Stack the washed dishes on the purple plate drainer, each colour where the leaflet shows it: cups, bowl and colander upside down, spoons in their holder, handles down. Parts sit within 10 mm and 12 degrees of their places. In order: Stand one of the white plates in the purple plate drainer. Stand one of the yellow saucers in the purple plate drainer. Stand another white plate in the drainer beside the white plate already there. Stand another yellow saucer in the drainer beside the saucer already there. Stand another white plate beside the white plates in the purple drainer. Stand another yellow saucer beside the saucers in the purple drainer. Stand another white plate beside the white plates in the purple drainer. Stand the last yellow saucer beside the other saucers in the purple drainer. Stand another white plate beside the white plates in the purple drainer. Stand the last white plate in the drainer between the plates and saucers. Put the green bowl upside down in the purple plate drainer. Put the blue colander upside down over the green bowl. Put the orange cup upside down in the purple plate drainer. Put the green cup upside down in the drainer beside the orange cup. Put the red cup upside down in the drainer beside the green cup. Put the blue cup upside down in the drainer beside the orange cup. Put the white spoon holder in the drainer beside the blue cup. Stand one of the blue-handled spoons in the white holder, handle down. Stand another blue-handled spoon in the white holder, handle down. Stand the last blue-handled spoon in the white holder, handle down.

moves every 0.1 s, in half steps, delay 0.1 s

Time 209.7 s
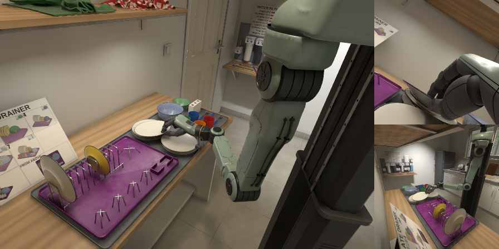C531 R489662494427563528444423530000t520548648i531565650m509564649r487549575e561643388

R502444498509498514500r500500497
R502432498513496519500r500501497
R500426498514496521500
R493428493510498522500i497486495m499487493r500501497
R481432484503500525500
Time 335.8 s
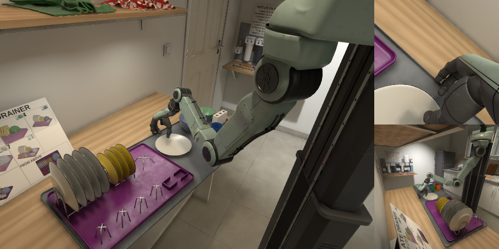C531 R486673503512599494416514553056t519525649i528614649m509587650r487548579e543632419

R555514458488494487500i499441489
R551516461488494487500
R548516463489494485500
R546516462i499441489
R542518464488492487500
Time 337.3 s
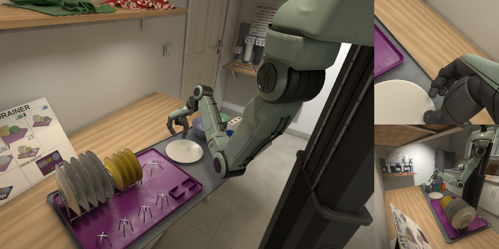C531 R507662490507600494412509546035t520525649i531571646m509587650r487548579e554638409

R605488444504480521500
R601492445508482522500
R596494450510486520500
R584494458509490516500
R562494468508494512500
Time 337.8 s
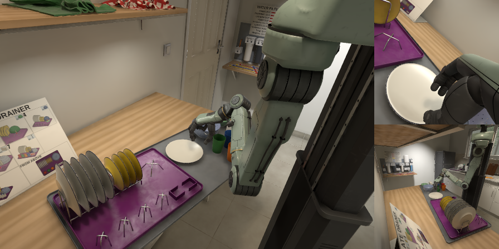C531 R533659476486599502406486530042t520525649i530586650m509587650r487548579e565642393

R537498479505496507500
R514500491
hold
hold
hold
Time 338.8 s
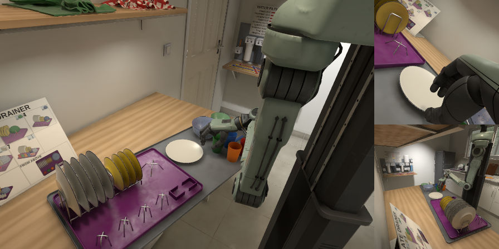C531 R542661469466593509410465524031t520532649i530582650m509583650r487548579e565643384

R500542480515502556500t500503499i500499500m499499500
R497542483516502552500t500499500i500499500m500499500
R493538486513502546500t499500500i500499500m500499500
R487536493508502532500t500506499i500495499m500495499r500500498
R473544501503500527500t500499500i500499500m500499500r500500501
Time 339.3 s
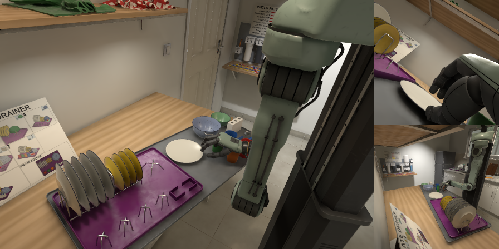C531 R540668465428566522436425517025t520534648i530578650m508579650r487548579e563644377

R466540507499496524500t500501500i500499500m500499500r500500501
R462536509t500497501i500502501m500501501
R464530507i500501500
R470526506
hold
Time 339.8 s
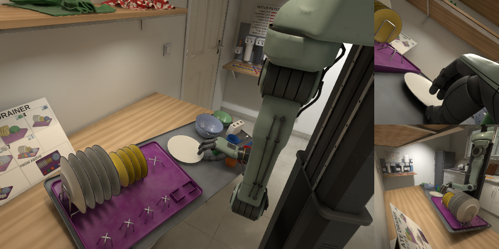C531 R536674465428564526439423518024t519535649i530577650m508577650r487548580e562644374

R481520504499488524500t500501500
hold
R481518504t500502500
hold
hold
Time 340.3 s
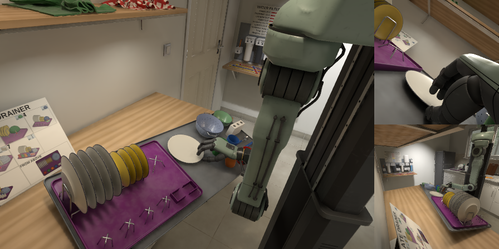C531 R535674466428564527438424518024t519534649i530577650m508577650r487548580e562644373

hold
R481516504497488524500t500502499
R480514506498486522500
R481516504
R480514506500486522500
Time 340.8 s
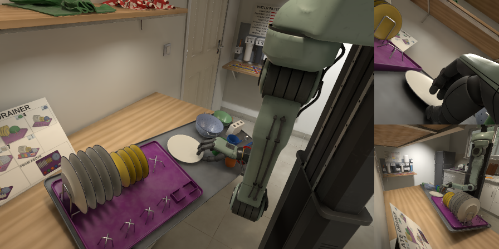C531 R535674466429566526437425520023t520535648i530577650m508577650r487548580e562644373

R480514506498488520500
R481516504496486522500
R481516504496486522500t500500501
R480514508498486520500
R482516507496486520500
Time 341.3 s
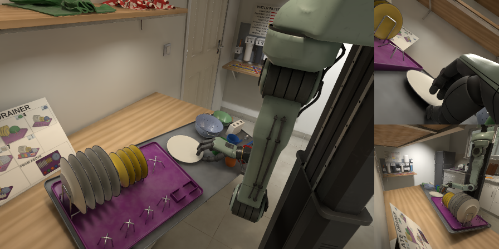C531 R535674466431568526435427521023t520535648i530577650m508577650r487548580e562644372

R480518506496486522500
R480514508498486522500t500500499
R482514509498486522500
R484514509498486522500
R484514507496486522500
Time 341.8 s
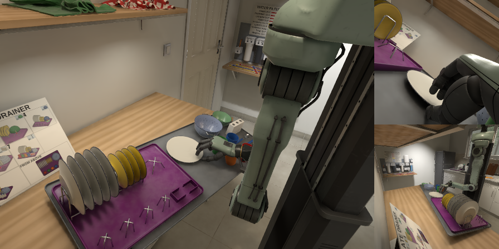C531 R534674466435572524432430523023t520535649i530577650m508577650r487548580e561644372

R482516507498484522500
R484518507496486522500
R482518509498486522500
R484516509
R485518505497486524500
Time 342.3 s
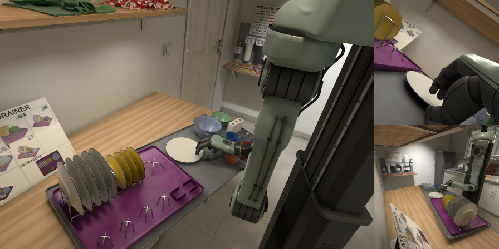C531 R534674466438575522429434525023t519535648i530577650m508577650r487548580e561644371

hold
hold
hold
hold
R484520507
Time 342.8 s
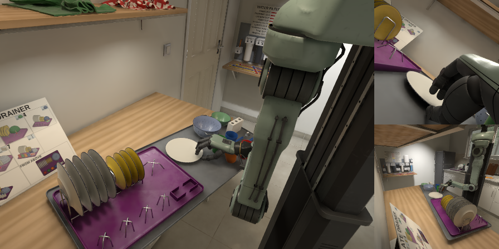C531 R534673466439576522428435525023t519535648i530577650m508577650r487548580e561644371

hold
hold
hold
R484516509499486526500
hold
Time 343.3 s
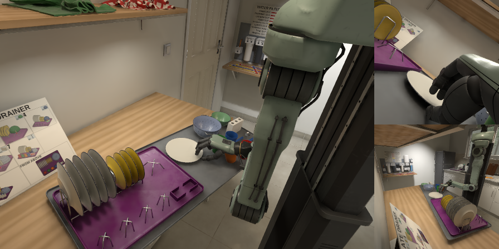C531 R534674466439576522428435526023t519535648i530577650m508577650r487548580e561644371

R484516507497486526500
R484516507497486524500
R484516509497486524500
R484518507495486524500
R484516509
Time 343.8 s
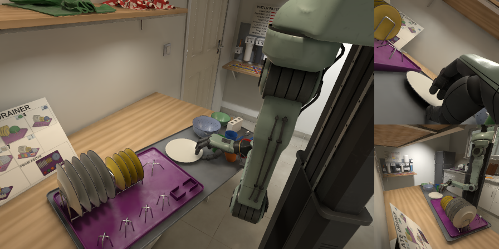C531 R534674466441578520427438527023t519535648i530577650m508577650r487548580e561644371

R484518509497486524500
R482520507495486524500
hold
R487520505495488524500
hold
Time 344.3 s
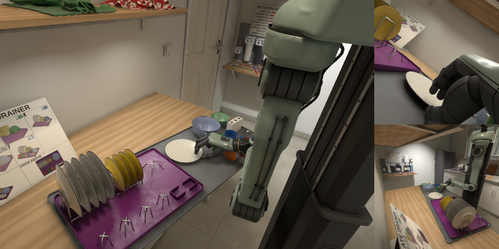C531 R533673467443580519425440527024t519535648i530577650m508577650r487548580e562644372

R487520503495490524500
R487520503494490521500t500500501
hold
hold
R487520502496492522500t500502500
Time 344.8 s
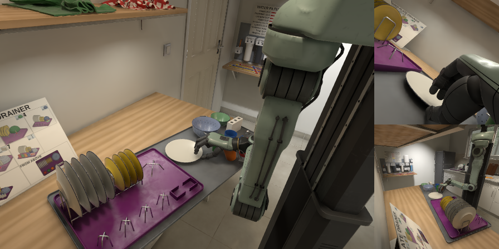C531 R533673467444581517424441527024t519534649i530577650m508577650r487548580e562644373

hold
R487520502496492520500
R490518500496492518500t500502499
R492516500496494518500
R494512501497496516500
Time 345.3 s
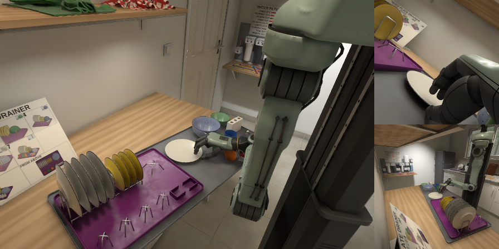C531 R533673467445582517423443527023t519535649i530577650m508577650r487548580e562644373

R496510499497496514500
R496508499498496512500
R498506500498498510500
R498504500499498506500t500499500
R500502500499498504500
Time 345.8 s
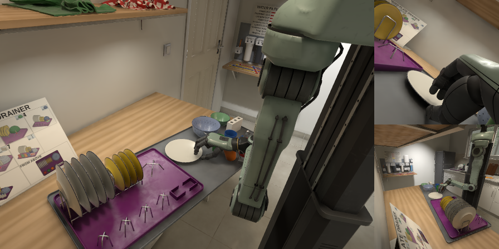C531 R533674466445582517423443529022t519536648i530577650m508577650r487548580e562644372

R500500500500500502500
R502498500500500500500
R502498500500500498500
R502498500499502496500
R500498500497500495500
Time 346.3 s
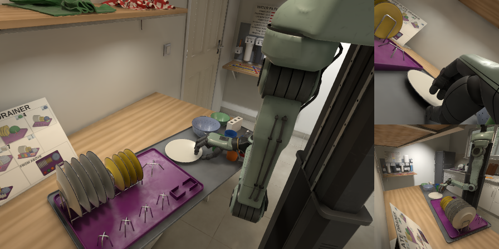C531 R533673466447583517422444529023t519535649i530577650m508577650r487548580e561644371

R498498500497500495500
R500498502497500495500
R500498500497500493500
R498498500497500493500
hold
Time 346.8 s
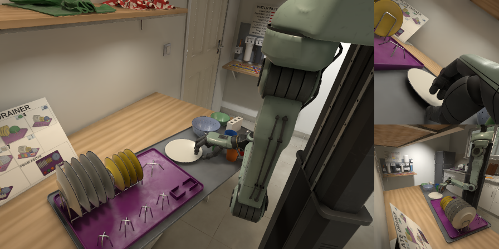C531 R534673466451586515420449531023t519535649i530577650m508577650r487548580e562644371

R500500500498500498500
hold
hold
hold
R500494500
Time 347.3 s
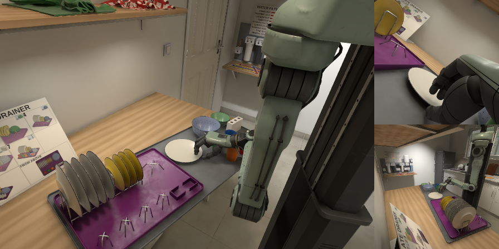C531 R534673466453587514418451532023t519535649i530577650m508577650r487548580e562644371

R500486498
R501476494
R502464492
R501448494
R501436494
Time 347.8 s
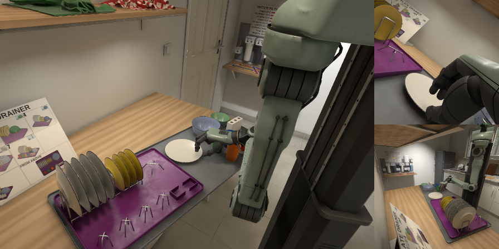C531 R534666465453587514418452532023t519535649i530577650m508577650r487548580e561644371

R499426494
R499420494
R499420494
R497428493
R497446495
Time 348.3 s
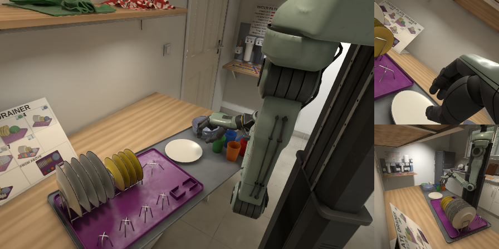C531 R534644463454588514418452532023t519535649i530577650m508577650r487548580e563644375

R498466498
R500484500
hold
R500500500
hold
hold
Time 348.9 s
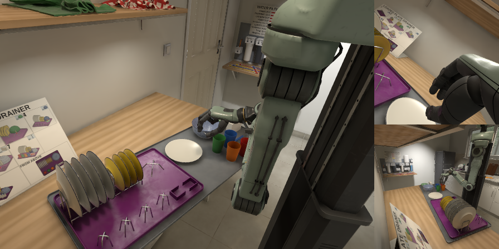C531 R533638463453587514418452532023t519535648i530577650m508577650r487548580e564644378

B496500500
B490500500
B483500501
B476500501
B468500501
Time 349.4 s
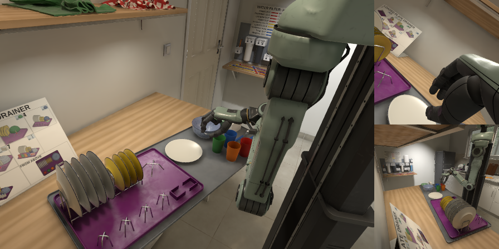C531 R539638462454587514418452532023t519535648i530577650m508577650r487548580e568644377

B462500501
B457500501
B453500501
B448500501
B444500500
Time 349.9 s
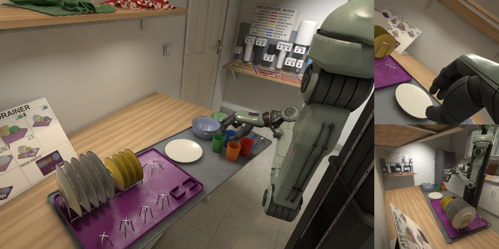C531 R562638458453587514418452532023t519535648i530577650m508577650r487548580e589644374

B441500500
B439500500
B438500500
B438500500
B439500500
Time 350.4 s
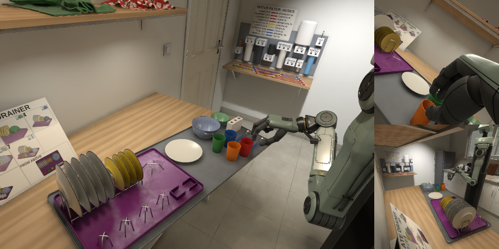C531 R595638453453587514418451532023t519535648i530577650m508577650r487548580e622644368

B440500500
B442500500
B445500500
B449500500
B454500500
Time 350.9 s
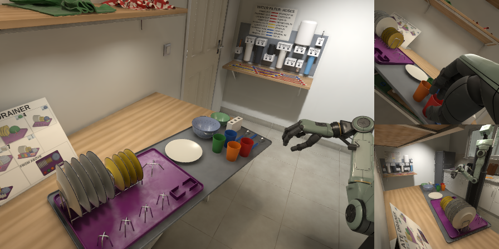C531 R627638447453587514419451532023t519535648i530577650m508577650r487548580e655644363

B459500500
B464500500
B471500500
B477500500
B484500500
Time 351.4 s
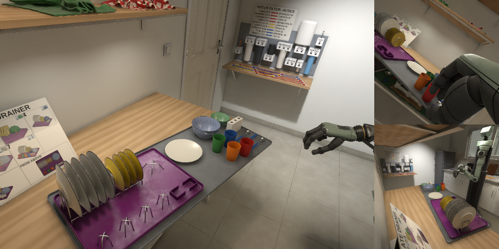C531 R648638444453587514419451532023t519535648i530577650m508577650r487548580e676644360

B492500500
hold
hold
hold
hold
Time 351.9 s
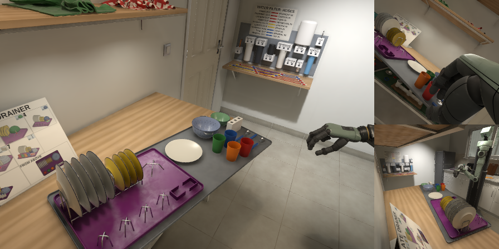C531 R650638444453587514418452531023t519535648i530577650m508577650r487548580e681644359

hold
R500504500
R498514500e500514500
R500530500e500532500
R500544500e500540498
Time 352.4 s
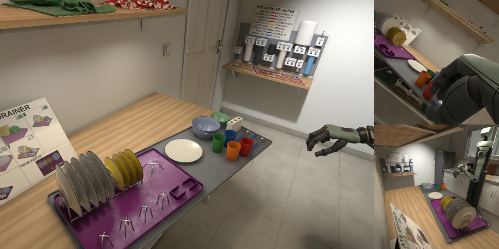C531 R650641444453587514418452532023t519535648i530577650m508577650r487548580e680645359

R500550500e499540496
R500548500e499540496
R500540500e500540500
R500536500e500540502
R500534500e502540502
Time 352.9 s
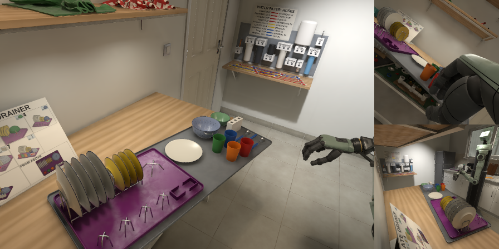C531 R650653444453587514418451532023t519535648i530577650m508577650r487548580e680656358

R500528500e501540506
Re501526506
R500502500
hold
hold
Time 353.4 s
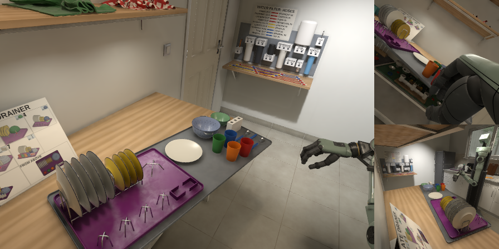C531 R650658444453587514418451531023t519535649i530577650m508577650r487548580e681664359

hold
R488504498501498504500
R472506496505494507500
R451508492509492514500
R433512490512490521500
R421516488512488523500
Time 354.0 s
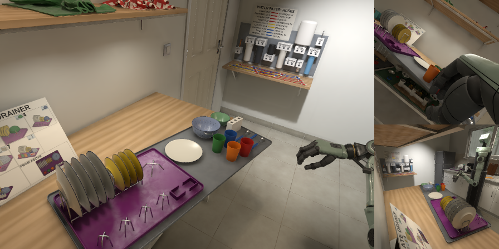C531 R644659443448584515420446526023t519535649i530577650m508577650r487548580e680664356

R415516485511488525500
R413518484513490527500
R413518484511494527500
R413518484509496524500
R414518483507496524500
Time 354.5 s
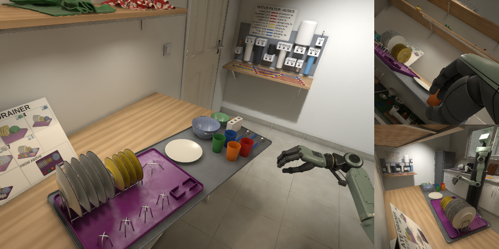C531 R619663440429568517433427512023t519535649i530577650m508577650r487548580e680663347

R414518483505498524500
R414520483506500522500
R414520481504504519500
R415520479503506517500
R415522477502508513500
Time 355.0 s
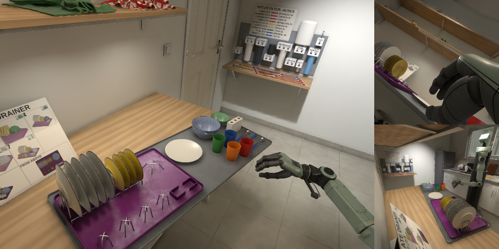C531 R594667435417552520449414507023t519535649i530577650m508577650r487548580e684663345

R417522477498512510500
R421524476496514507500
R429524475497514504500
R449520479496512499500
R467516483496508497500
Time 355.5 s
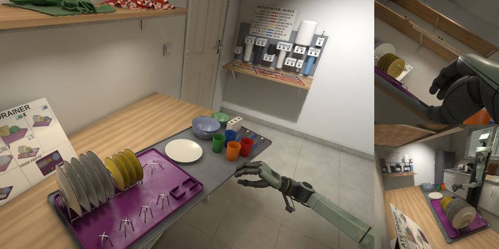C531 R572673429415545528457411513023t519535649i530577650m508577650r487548580e688663347

R484508491
R495502497500502500500
hold
hold
R499498504
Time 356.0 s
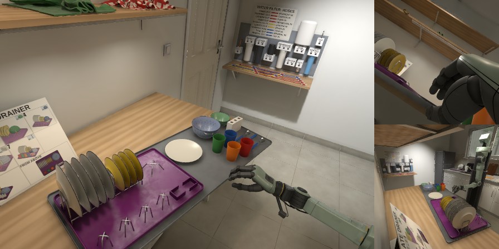C531 R567676427417547531456412517023t519535649i530577650m508577650r487548580e688663348

R496498509
R493496517500498500500
R489496522
R489496522
R490496520
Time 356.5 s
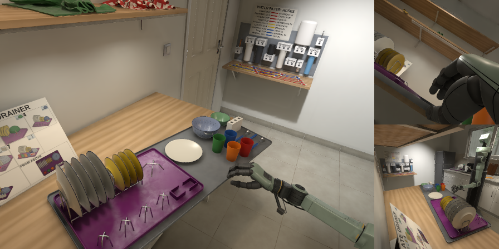C531 R565675431417547530456412516023t519535649i530577650m508577650r487548580e686663351

R493498517500498500500
R493500513
R493500515
R489500516
R486502520t497502500
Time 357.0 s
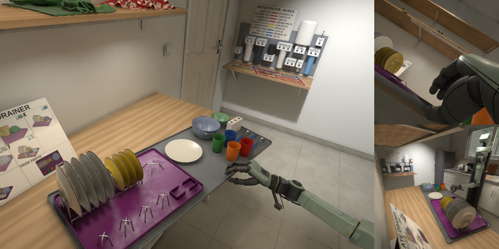C531 R564674434417547529456412516025t522534649i530577650m508577650r487548580e683664354

R483504523502500500500t495503500
R478506526t493504500
R473506531t490505499
R468508536504500503500t488506499
R468508538t486507499
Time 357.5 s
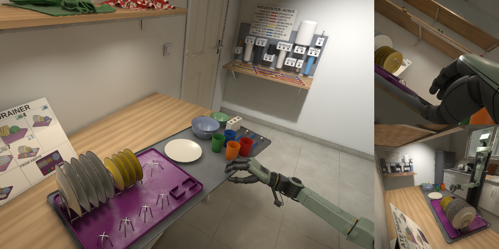C531 R564673437417548528454413517027t527532649i530577650m508577650r487548580e681664356

R470506537t485507498
R472506537t483507498
R474504538t481507498
R474504540505500503500t480507497
R476504540t479507497
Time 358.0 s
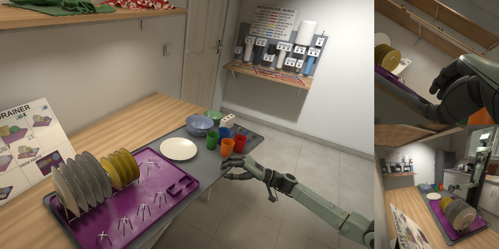C531 R560674442417548527454412516024t527534649i530577650m508577650r487548580e677664361

R476504540t478507496
R476502538t477507496
R478502538t477507496
R478500538t477507496
R478500540504500501500t478507496
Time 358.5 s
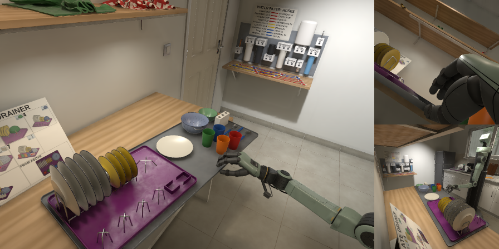C531 R556674447416548526455412516023t523535648i530577650m508577650r487548580e672663366

R480500539t478507496
R480500539
R480500537
R480500537
R481502535t483507496
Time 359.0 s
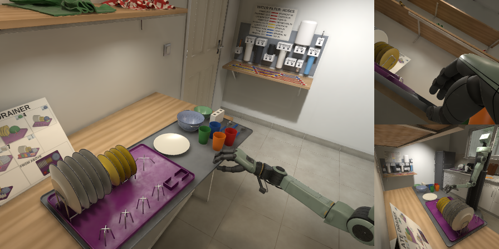C531 R552674452416548525454412516024t517535649i530577650m508577650r487548580e668662371

R483502533505500503500
R486500530
R487500526t485507497
hold
Rt486508497
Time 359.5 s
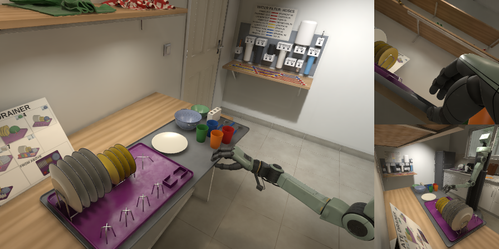C531 R551674455416548525455412515024t516534649i530577650m508577650r487548580e666661375

Rt487508496
hold
Rt488508496
R491500516t488508497
R496500511t489508497
R501500506
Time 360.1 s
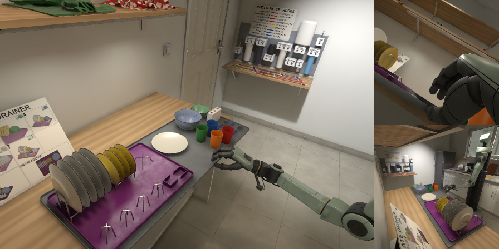C531 R551674456416548525455412516024t517534648i530577650m508577650r487548580e666661375

R508498500t490508497
R510496490t493507498
R507496475
R494500460502502500500t509496502
R479500451t511493503
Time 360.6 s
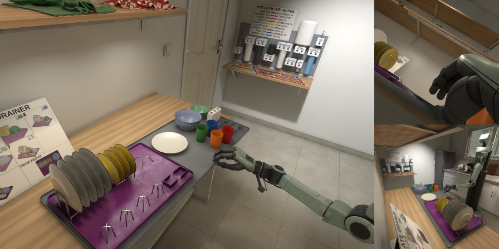C531 R553674453416547526455412514016t508542646i530577650m508577650r487548580e669662371

R465500442500504500500
R458500436500506500500
R454498434502506502500t502498500
R456498434502506502500t501499500
R459502443500504500500
